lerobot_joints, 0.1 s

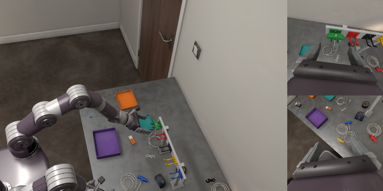R joints 0 2 49 128 133 41 2, 358 -83 279, 47 48 -74, 72 -70 0, 94. L joints 3 55 3 93 158 26 13, 684 187 274, 80 -12 -59, -14 -99 1, 88. Torso joints 858. Camera 269 -614 1616, 27 58 -77, 93 -35 7
{"right_j1.pos": 0.1, "right_j2.pos": 1.5, "right_j3.pos": 48.5, "right_j4.pos": 128.2, "right_j5.pos": 132.8, "right_j6.pos": 40.9, "right_j7.pos": 1.8, "right_grip.pos": 100, "left_j1.pos": 3.3, "left_j2.pos": 54.8, "left_j3.pos": 3.4, "left_j4.pos": 92.8, "left_j5.pos": 157.9, "left_j6.pos": 26.2, "left_j7.pos": 13.5, "left_grip.pos": 94, "t1.pos": 857.8}

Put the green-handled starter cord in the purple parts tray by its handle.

{"right_j1.pos": 0.1, "right_j2.pos": 1.5, "right_j3.pos": 48.5, "right_j4.pos": 128.3, "right_j5.pos": 132.8, "right_j6.pos": 41.0, "right_j7.pos": 1.8, "right_grip.pos": 100, "left_j1.pos": 2.5, "left_j2.pos": 55.2, "left_j3.pos": 3.3, "left_j4.pos": 91.7, "left_j5.pos": 160.3, "left_j6.pos": 25.6, "left_j7.pos": 12.7, "left_grip.pos": 94, "t1.pos": 857.9}
